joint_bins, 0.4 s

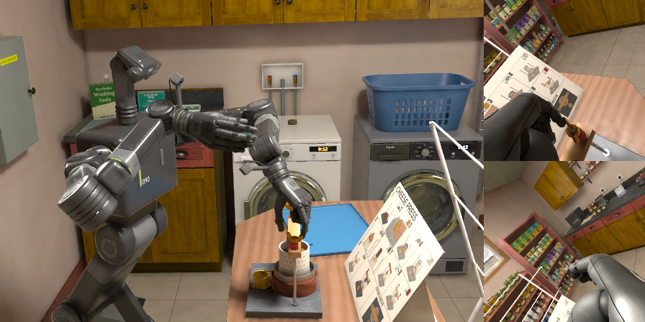R joints 98 50 -59 132 -145 93 -30, 476 -161 524, 80 57 -16, 59 -81 4, 96, tips 15 -12 123, 21 106 124, 4 106 125, -13 107 122, -28 104 102. L joints 103 6 -98 75 74 -64 63, 559 -90 235, -2 -6 -100, -97 25 0, 33, tips 15 -15 124, 14 -80 125, 7 -44 74, -10 -40 66, -21 -39 60. Torso joints 350. Base. Camera 1035 -1310 874, -42 85 -32, 90 44 -3

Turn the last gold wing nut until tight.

128 128 128 128 128 128 128 255 128 128 128 128 128 128 128 128 128 128 128 128 128 128 128 127 123 130 124 129 128 124 88 128 128 128 128 128 128 128 128 128 128 128 128 128 128 128 128 128 128 128
